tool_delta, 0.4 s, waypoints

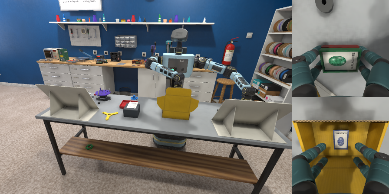R 262 528 1041, 0 100 -1, 99 0 -15, 60, tips 19 -38 130, 19 38 131, -19 38 131, -19 -38 131. L 811 622 1011, 0 100 1, 69 -1 73, 70, tips 18 43 131, 19 -43 131, -19 -43 131, -19 43 131. Base. Camera 637, 1 42 91, 100 -2 0

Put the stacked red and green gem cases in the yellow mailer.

R496419419492498436477t500511500i500487500m500487500r500513500 L500500479500500500485t500485499i500523497m500524497r500476497 B500500500
